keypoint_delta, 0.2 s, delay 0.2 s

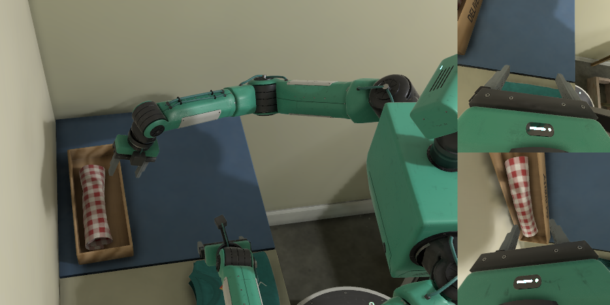R -205 1380 1071, -35 93 -8, 91 36 22, 64. L 60 1443 891, -13 71 69, 98 0 18, 100. Base. Camera 1554, 4 77 64, 100 -6 0

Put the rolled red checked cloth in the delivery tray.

done
